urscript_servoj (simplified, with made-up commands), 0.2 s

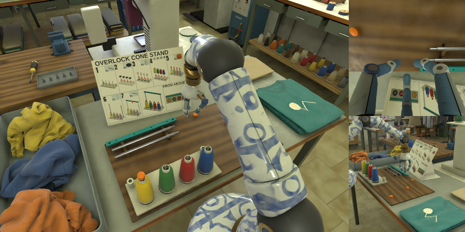R joints -1 48 -23 79 20 58 -85, 596 -119 102, -1 1 -100, 51 86 0, 34, tips 0 -25 147, 22 13 146, -22 13 146. Torso joints 541. Base. Camera 28 261 732, 63 -33 -70, -47 -88 -1
servoj([-0.0252, 0.8366, -0.3979, 1.3841, 0.3531, 1.0056, -1.4858])
rq_move(193)
set_thumb([0.000, -0.025, 0.147])
set_index([0.022, 0.013, 0.146])
set_middle([-0.022, 0.013, 0.146])
set_torso([0.541])
set_base([0.000, 0.000, 0.0000])

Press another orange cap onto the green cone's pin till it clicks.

servoj([0.0594, 0.9550, -0.3794, 1.2168, 0.3634, 1.0382, -1.5129])
set_thumb([0.000, -0.025, 0.146])
set_index([0.021, 0.013, 0.146])
set_middle([-0.021, 0.012, 0.146])
set_base([0.000, 0.000, -0.0002])
